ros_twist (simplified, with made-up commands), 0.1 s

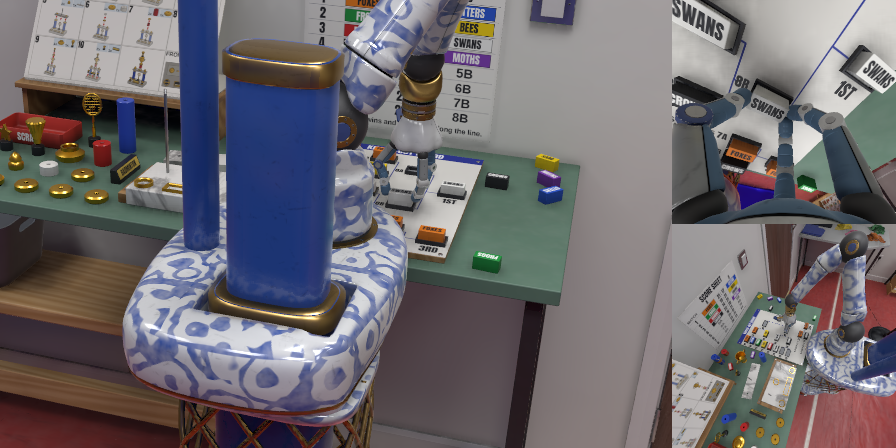R 393 -72 45, 3 0 -100, 0 -100 0, 31, tips 0 -48 147, 8 7 146, -9 7 146. Base. Camera -1262 -358 764, 88 23 -43, 27 -96 4

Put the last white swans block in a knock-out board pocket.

twist: {linear: {x: 0.002, y: 0.008, z: -0.033}, angular: {x: 0.00, y: 0.00, z: 0.00}}
gripper: {position: 0.016}
thumb: {thumb_x: 0.000, thumb_y: 0.000, thumb_z: 0.000}
index: {index_x: 0.000, index_y: 0.000, index_z: 0.000}
middle: {middle_x: 0.000, middle_y: 0.000, middle_z: 0.000}
cmd_vel: {linear: {x: 0.000, y: 0.000}, angular: {z: 0.00}}
